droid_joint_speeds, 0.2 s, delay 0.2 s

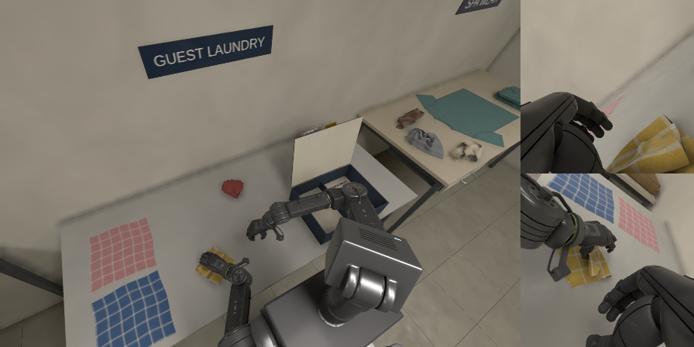R joints 69 38 -88 118 61 -58 19, 414 -20 162, -5 -10 -99, 43 90 -11, 24, tips 13 21 105, 17 58 105, 4 57 106, -11 58 102, -23 59 91. L joints -7 12 -31 104 -62 -66 80, 464 187 39, 47 28 -83, -71 -44 -55, 53, tips 12 -6 105, 18 -72 106, 4 -72 106, -11 -72 102, -24 -74 92. Torso joints 800. Base. Camera 51 213 1116, 54 -33 -77, -47 -88 5

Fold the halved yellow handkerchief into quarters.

[0.00, 0.00, 0.00, 0.00, 0.00, 0.00, 0.00, 0.70, 0.000, 0.000, 0.000, 0.000, 0.000, 0.000, 0.000, 0.000, 0.000, 0.000, 0.000, 0.000, 0.000, 0.000, 0.000, 0.05, 0.00, 0.07, 0.06, 0.24, -0.04, -0.20, 0.34, 0.000, 0.000, 0.000, 0.000, 0.000, 0.000, 0.000, 0.000, 0.000, 0.000, 0.000, 0.000, 0.000, 0.000, 0.000, 0.000, 0.000, 0.000, 0.00]
